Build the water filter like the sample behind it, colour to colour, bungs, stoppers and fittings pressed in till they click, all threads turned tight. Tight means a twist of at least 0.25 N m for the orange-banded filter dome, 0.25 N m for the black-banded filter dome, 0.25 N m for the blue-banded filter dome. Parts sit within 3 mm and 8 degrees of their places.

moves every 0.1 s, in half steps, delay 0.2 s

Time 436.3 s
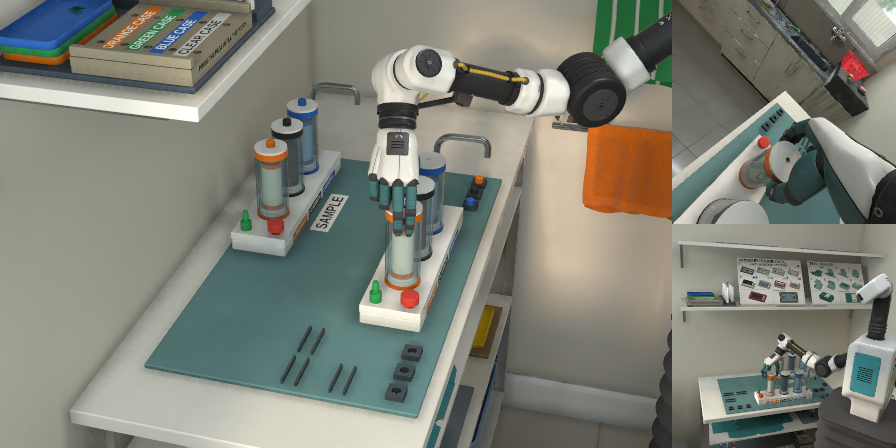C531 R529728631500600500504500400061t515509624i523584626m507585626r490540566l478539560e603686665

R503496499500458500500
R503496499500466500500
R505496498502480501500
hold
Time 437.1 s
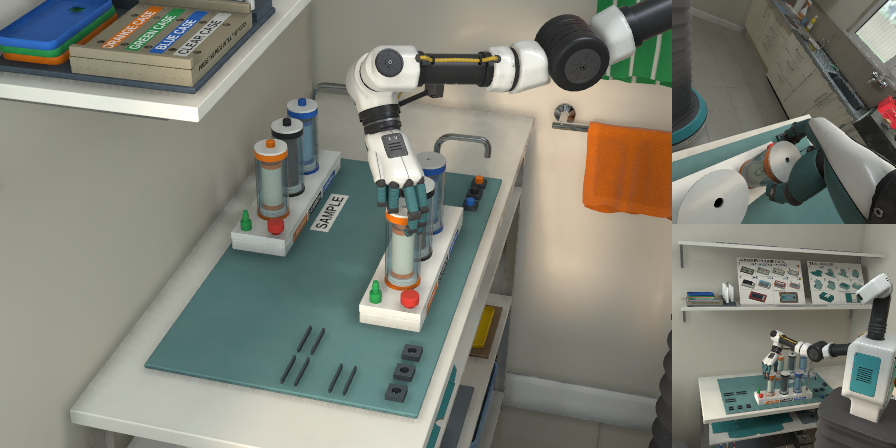C531 R529728631500600500535500406061t515509624i523584626m507585626r490540566l478539560e595671659

R503496499500524500500t500512500i500488500m500488500
R504496500500540500500t501505500i500499500m500499499
R504496502499552502500t502517498i499495499m499495498r500500498l500500498
R504498502499564502500t503527495i498490498m499490496r500500497l501500497
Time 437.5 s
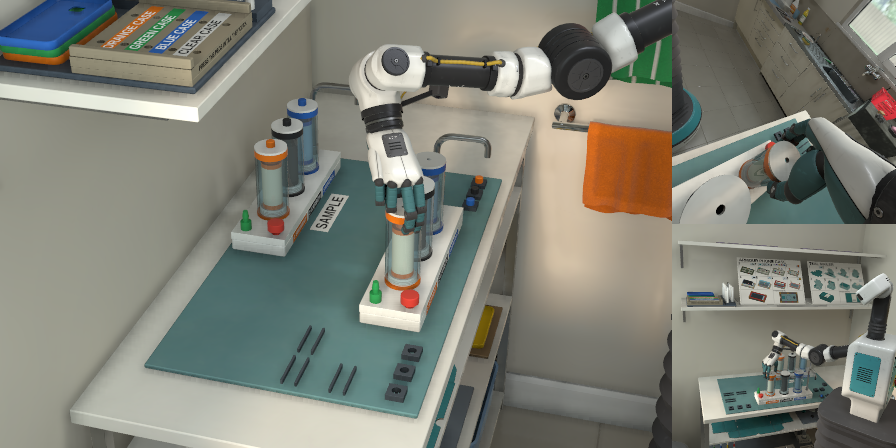C531 R529728631500600500521500402052t514511625i524579626m507578627r490540566l478539560e599679662

R504496500500582500500t504528494i498487497m499487496
R505496498500598500500t504529494i499484497m500485496r500500497l501501497
R504496495500610500500t503528494i499483497m500484496r500500497
R504496495499618502500l501500498
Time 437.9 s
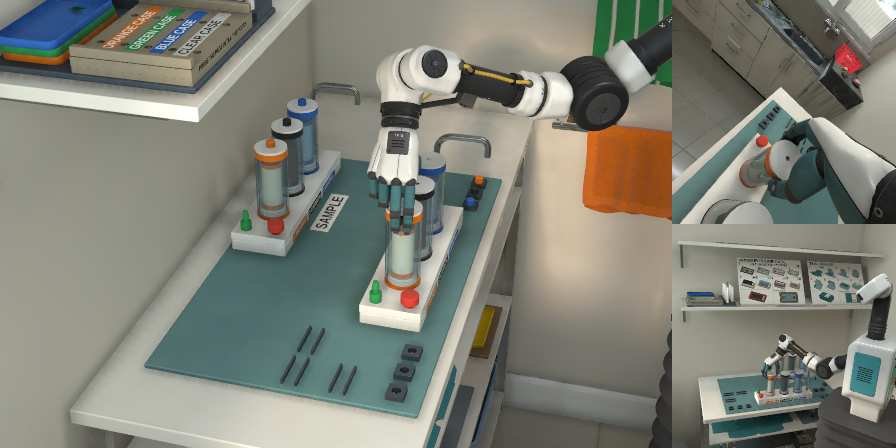C531 R529728632500600501469501405050t514515624i523580625m506579625r490540563l479539557e610696667

R503496497499620502500r500500497l500500498
R503496497500622500500
R503496497500622500500t505528494r500501497l500500498
R503496497502622501500
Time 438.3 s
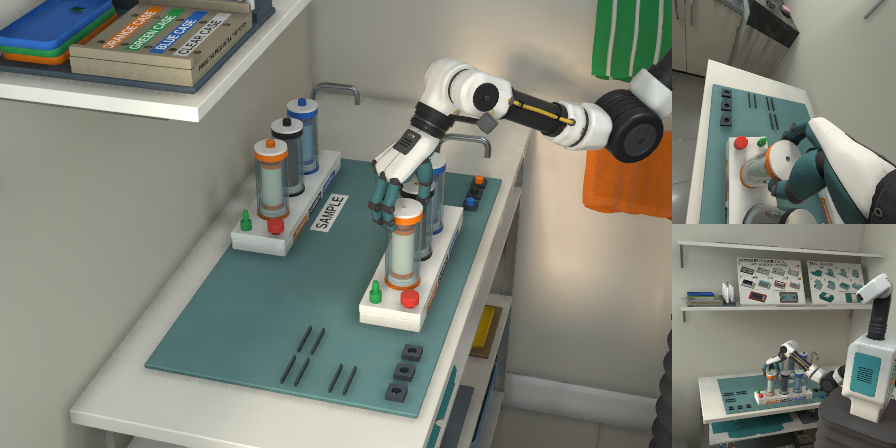C531 R529728631501600500410500457050t513514624i524580625m506579626r490540559l479540554e623705659

R503496497502622501500l500501498
R504496495502620501500r499501498
R504496495502622501500
R502496495502618501500
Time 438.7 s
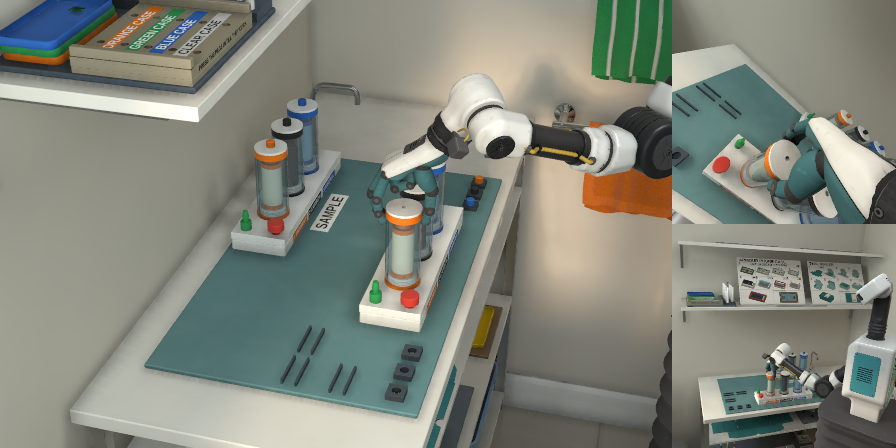C531 R529729632500600499407501538050t515514625i524580625m506579626r490541557l479541552e626702644

R502496496503606499500r500502499l500501499
R502496496501594498500
R502496496501582498500
R502496496501566498500
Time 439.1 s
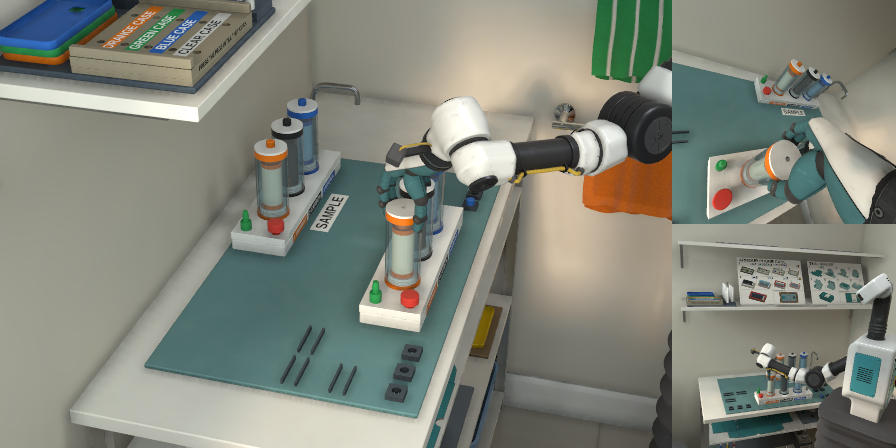C531 R529729631500600499457500590050t514514624i524580625m506579625r490543556l478542551e615689636

R503494497501546498500
R503494497500524500500
hold
hold
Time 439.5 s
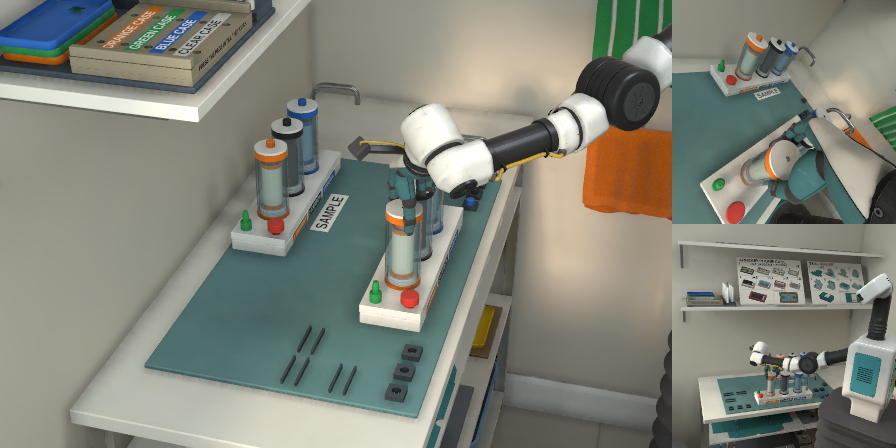C531 R529729631500600500490500600050t514514624i524580625m506579626r490543556l478542551e607675633

hold
R503494497501498498500t503516498i499491499m500491498
R503494497501496498500t500502500i500499500m500499500
R503494497501492498500t500498500i500502500m500502500
R503496497500486500500t500496500i500504500m500504500
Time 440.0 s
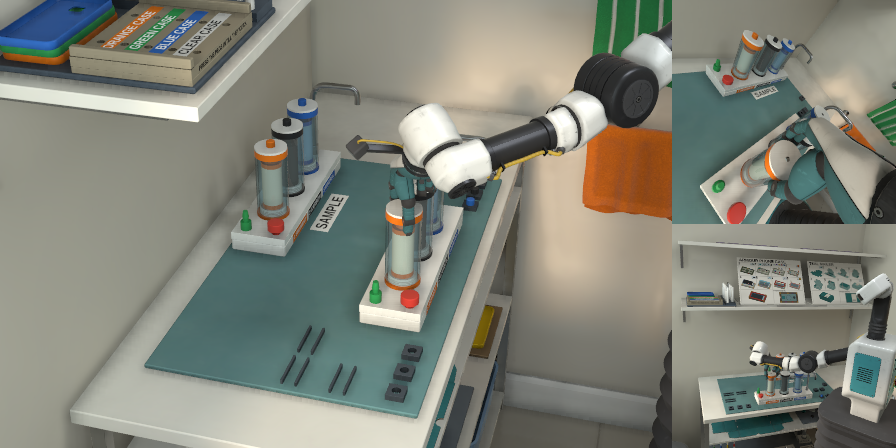C531 R529729631500600500490500600051t514513625i524580625m506579626r490543556l478542551e607676633

R503496497500464500500t500494500i500505500m500505500r500499502l500499501
R503496497500440500500t500496500i500504500r500498504l500498504
R504496500502420501500t501498500i500501500r500496505l501497504
R504496500502404501500t501501500r500498506l501499505
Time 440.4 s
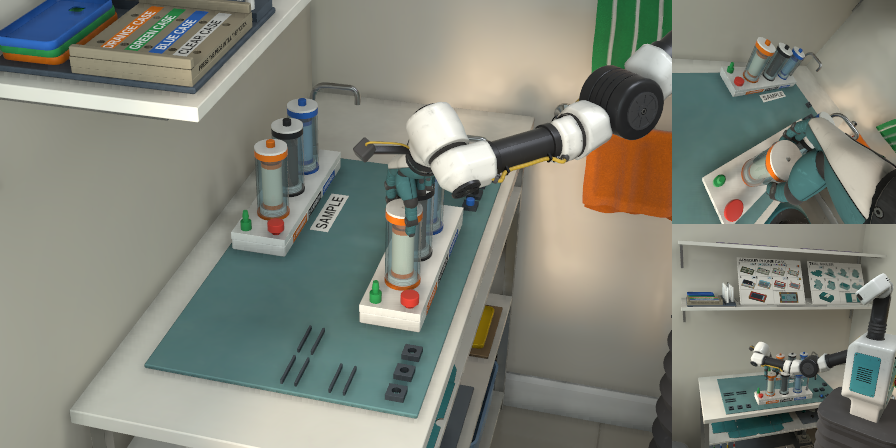C531 R529729631500600499474501597060t514509625i524585625m506584626r490543557l478541551e610681634

R504496500502396501500m500499500r500500504
R504496502500392500500r500500504l500500503
R502494501500392500500
R502494501502390501500r500500502l500500502
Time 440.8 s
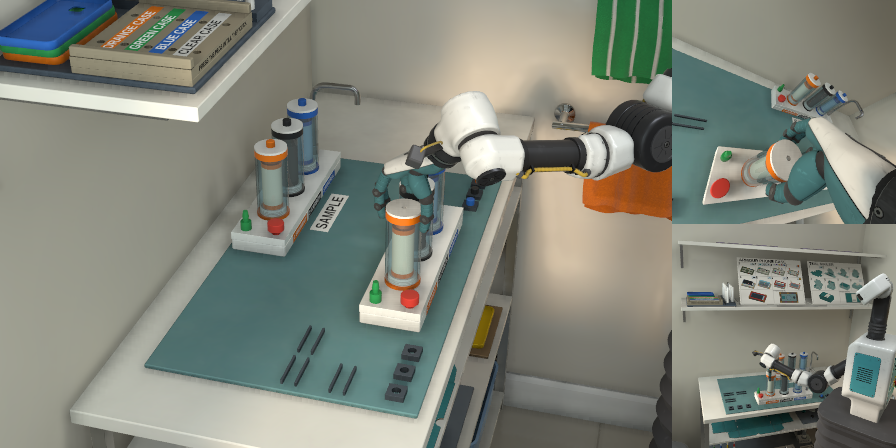C531 R529729631501600500415501553061t515509625i524585625m506585626r490541563l478539557e625700641

R503496499501388503500r500500502
R503496499500388500500
R503496499500388500500l501500501
R503496499500388500500
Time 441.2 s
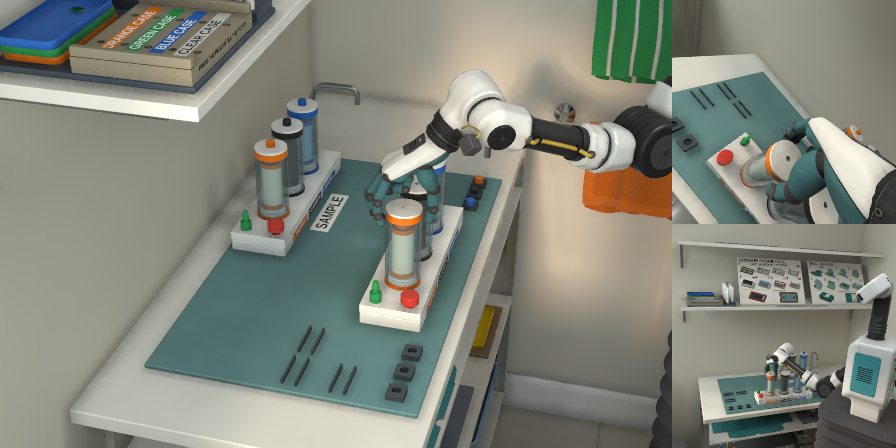C531 R529729631500600500402500480061t515509625i524585625m506584626r490540566l478539559e626706654

R503496499498388499500
R501496498499390497500
R501496498500390500500
R503496499500392500500
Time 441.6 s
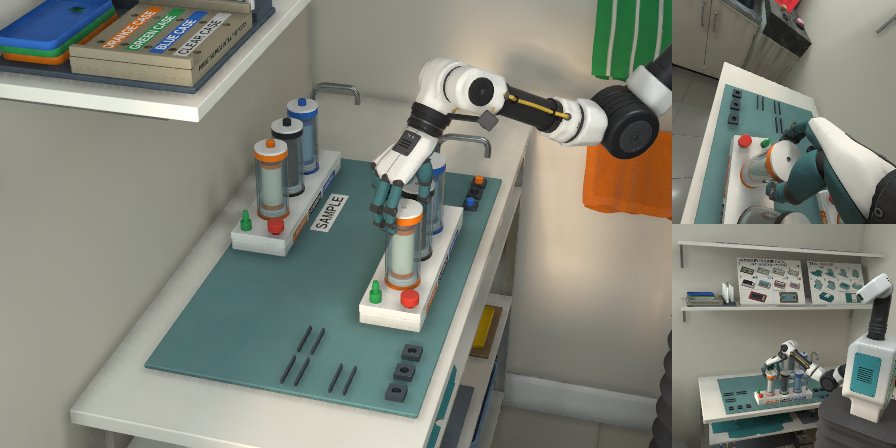C531 R529729631500600501443500418061t515509625i524585625m506584626r490540566l479539560e616701666

R504494500498406499500
R504492500499428497500
R504494500501448498500
R503496499500454500500
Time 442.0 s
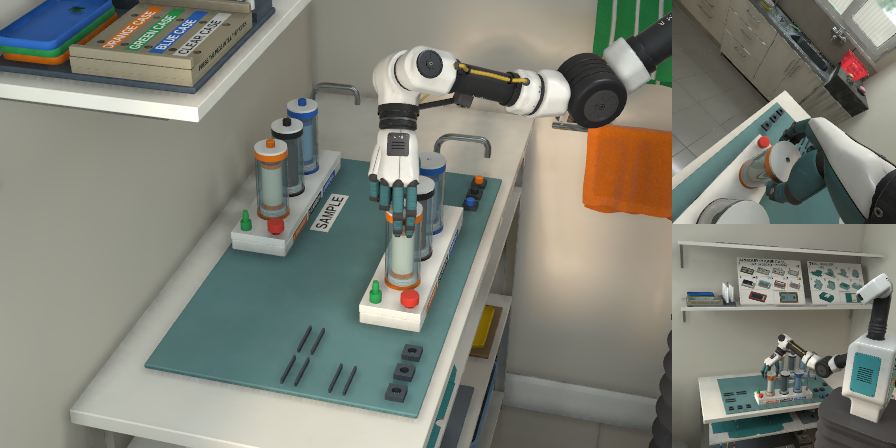C531 R529729631500600500499500400061t515509625i524585625m506584626r490540566l479539560e605690666

R503496499500456500500
R504496500500466500500
R505494498500480500500
R504496500
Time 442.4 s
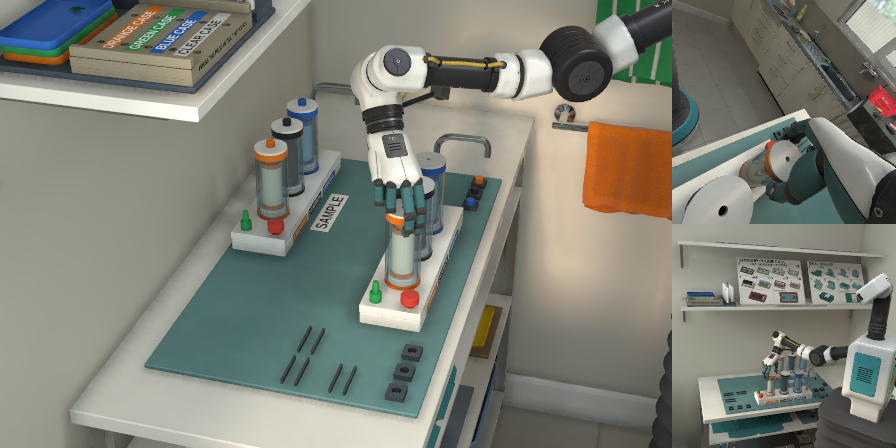C531 R529729631500600500532500405061t515509625i524585625m506584626r490540566l479539560e596673660

hold
hold
R504496500502504501500t500505500i500494500m500494500
R504496500502510501500t500511500i500488500m500488500
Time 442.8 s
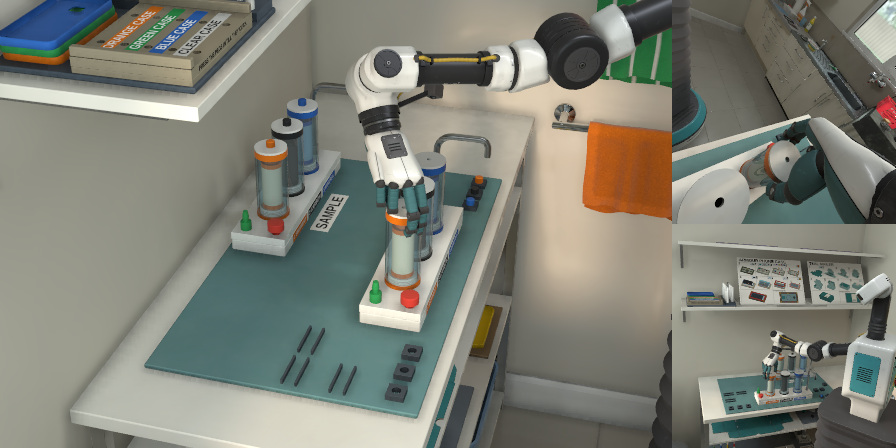C531 R529729631500600500535499406061t515509625i524585625m506584626r490540566l479539560e595670659

R504496500500526500500t500511500i500488500m500487500
R504496500500540500500t501500500i499499500m500499499
R504496500499550502500t501511499i499497500m500496498r500500498l500500499
R504498500499564502500t502522496i498492498m500491496r500500497l500500497
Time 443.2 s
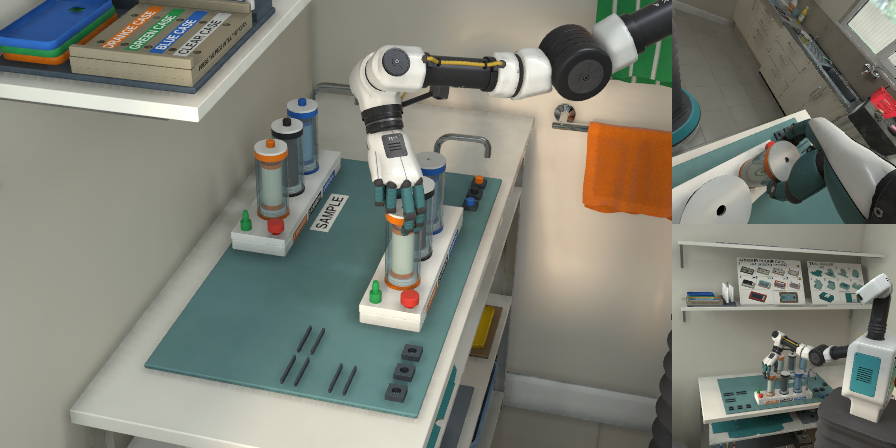C531 R529729631500600500520500402053t514511625i525578626m506579627r490540566l479539560e599680662

R504496500500582500500t503529494i499487498m500486496
R505496498500598500500r500500497
R505496498500610500500t504528494i498485498m499483496r500500497l501501498
R505496498499618502500l501501498
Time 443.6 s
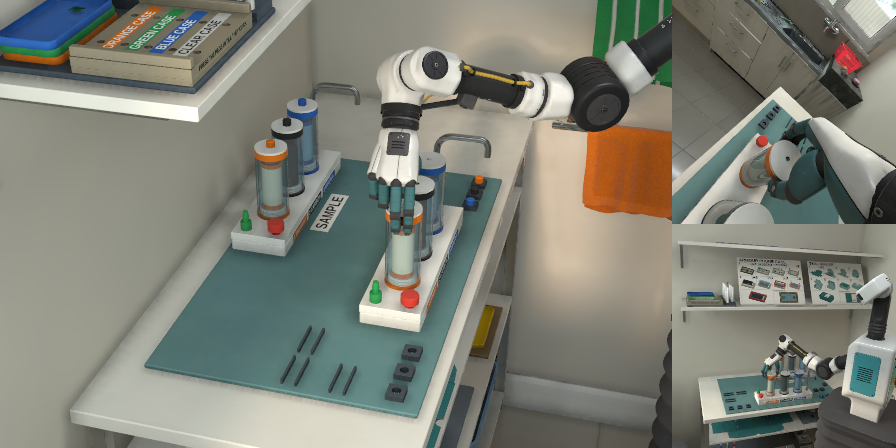C531 R529729631500600501468501405051t514514624i524579625m507580625r490540563l479539557e610696667

R503496497500620500500r500500497l501501498
R503496497500620500500i499484497r500500497l500500498
R503496497500620500500
R503496497502620501500r500501497l500500498
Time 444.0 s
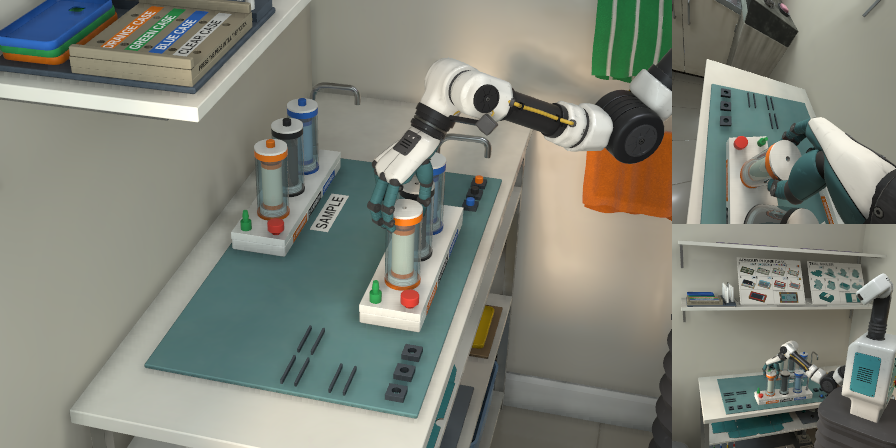C531 R529729631501600499409500459050t515514624i524579626m506579626r490540560l479540554e624706659

R503496497503622499500
R504496495503622499500
R504496495503622499500t502528494r499501499l500501499
R503496497502618501500
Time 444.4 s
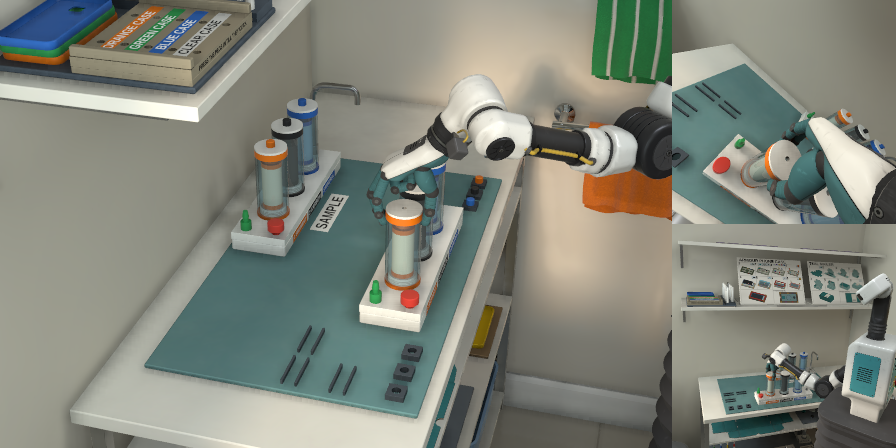C531 R529729632501600499408501539050t515514624i524579625m506579626r491541557l479540552e626702644

R503496497502606501500
R502496495501592498500i498485498r500501499l500501499
R503496497501580498500
R503496497501566498500
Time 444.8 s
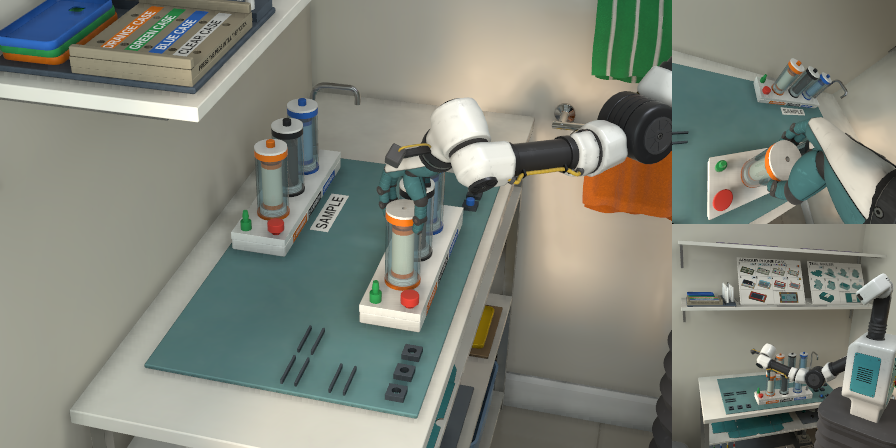C531 R529729631500600500458500591050t514514624i524579625m506579626r490542557l478541552e615688636

R503494497500546500500
R503494497500524500500
hold
hold
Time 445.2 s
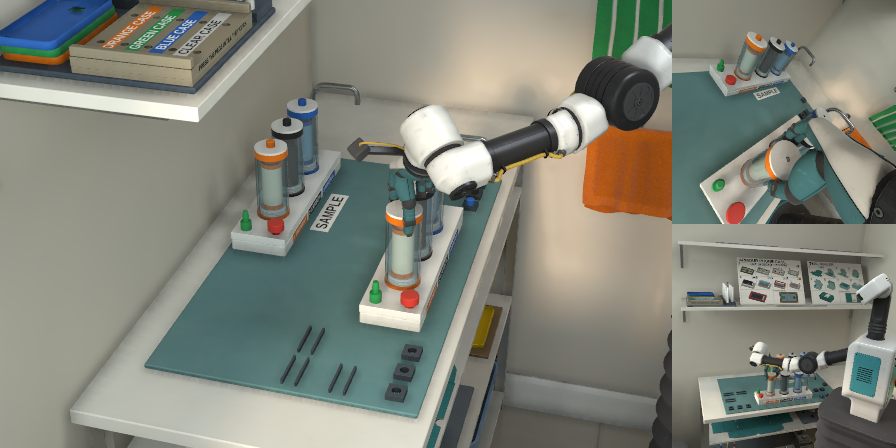C531 R529729631500600500491500600050t514514624i524579626m506579626r490542556l478542551e607675633

hold
R503496497500496500500t502516498i499491499m500491498
Rt500501500i500499500m500499500
R503494497500492500500t500498500i500502500m500502500
R503496497500486500500t499496500i500504500m500504500
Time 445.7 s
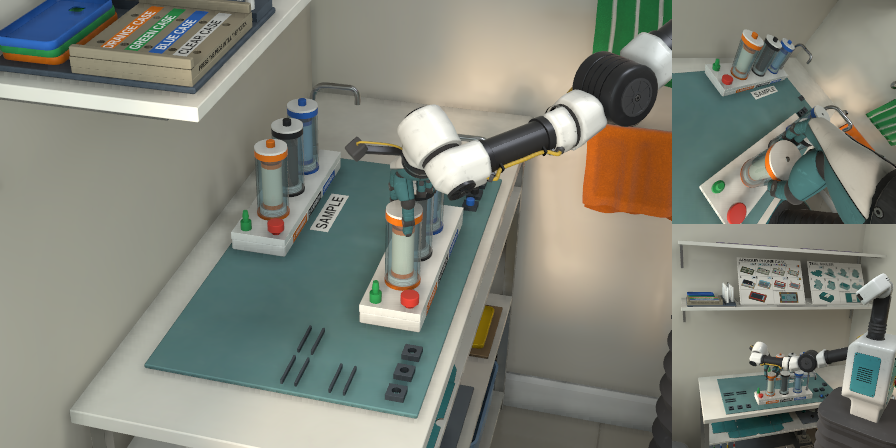C531 R529729631500600500490500600051t515513624i524579626m506579626r490542556l478542551e607675633

R503496499500464500500t500494500i500505500m500505500r500499502l500499501
R503496499500442500500t500496500i500505500r500499504l500498503
R504498500500420500500t500499500i500502500m501502500l501498506
R504496500500406500500i500499500m501500500r500499506l500499504
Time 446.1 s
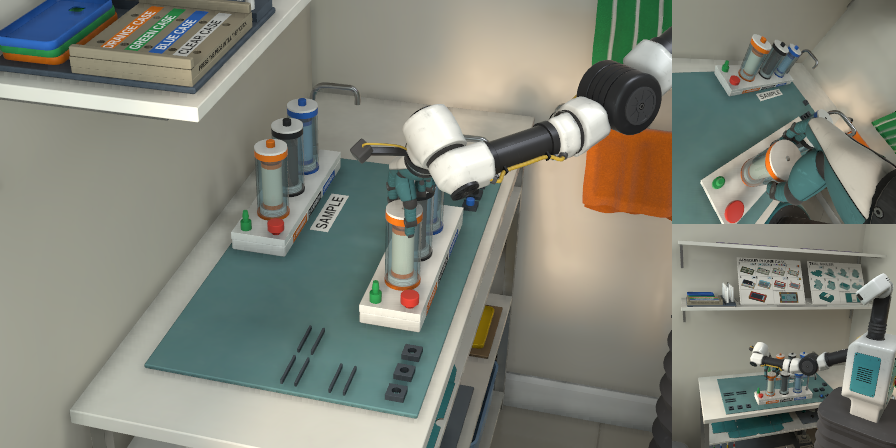C531 R529729631500600500474500596061t514509625i524584626m506584626r490542557l478542551e613684635

R504496502500396500500t500501500r500499505
R504496502499392502500m500499499r500499504l500500502
R502496501501390503500
R503496499501390503500r500500502
